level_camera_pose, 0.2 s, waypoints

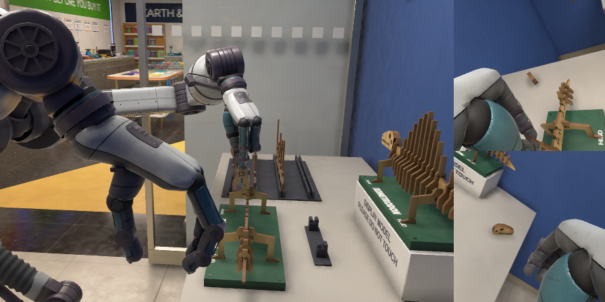R -73 241 404, 0 100 -1, 100 0 -7, 50, tips 22 23 153, 30 93 155, 6 94 154. L 39 265 846, 3 100 -6, -48 7 87, 0, tips 21 -46 153, 25 -67 155, 9 -56 79. Base. Camera 489, 0 28 96, 100 -1 0
R482560351500600499600500493050t500500500i500500500m500500500 L510566462503600494452507587000t500500500i500500500m500500500 B500500500

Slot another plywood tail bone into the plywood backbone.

L511567449502600493467508594000t501492498i501509497
